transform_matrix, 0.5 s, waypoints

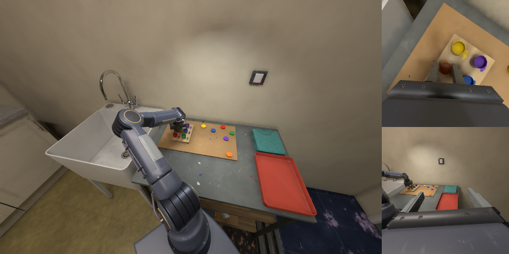R 334 -287 1225, 57 81 -10, 82 -57 5, 110. L 319 691 851, 13 40 -91, 95 -31 0, 31. Base. Head 56 43. Camera 17 70 1506, 41 61 -68, 83 -56 0
right matrix: 0.020 0.821 0.571 0.334 0.111 -0.570 0.814 -0.287 0.994 0.047 -0.103 1.225; gripper: 0.110
left matrix: 0.280 0.952 0.128 0.319 0.864 -0.308 0.398 0.691 0.418 0.000 -0.908 0.851; gripper: 0.031
base: 0.000 0.000 0.000
head: 0.974 0.746

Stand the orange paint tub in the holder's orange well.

right matrix: 0.020 0.821 0.571 0.334 0.111 -0.570 0.814 -0.287 0.994 0.047 -0.102 1.225
left matrix: 0.279 0.952 0.128 0.319 0.865 -0.307 0.397 0.690 0.418 0.000 -0.909 0.851; gripper: 0.043
